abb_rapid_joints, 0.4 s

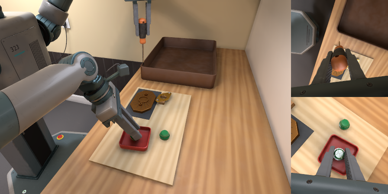R joints 97 57 -91 128 -108 75 57, 591 -239 847, 45 13 -88, 29 -96 0, 26. L joints 145 19 -133 92 -38 77 153, 573 125 1050, 0 0 -100, 96 29 0, 33. Torso joints 521. Base. Camera 674 -622 1256, -10 81 -58, 99 11 -2
T_ROB_R: MoveAbsJ [96.8,56.8,-91.1,127.8,-107.8,75.4,56.9], vmax, fine, tool0;
T_ROB_R: g_MoveTo 26.4;
T_ROB_L: MoveAbsJ [145.3,18.6,-133.2,92.4,-37.7,76.5,153.4], vmax, fine, tool0;
T_ROB_L: g_MoveTo 32.6;
Set_torso [521.0];
Set_base [0.0,0.0,0.0];

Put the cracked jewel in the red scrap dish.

T_ROB_R: MoveAbsJ [95.5,56.9,-91.5,128.1,-109.4,74.7,57.4], vmax, fine, tool0;
T_ROB_R: g_MoveTo 23.5;
T_ROB_L: g_MoveTo 0.0;
